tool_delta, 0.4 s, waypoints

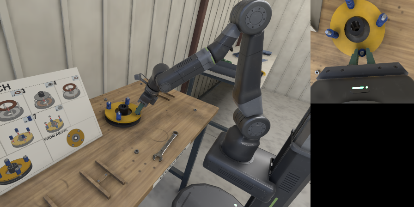R -18 473 754, -37 92 11, 29 0 96, 22. Base. Camera 536, 7 49 87, 99 -13 0

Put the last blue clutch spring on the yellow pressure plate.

R501500499500500500513 B500500500
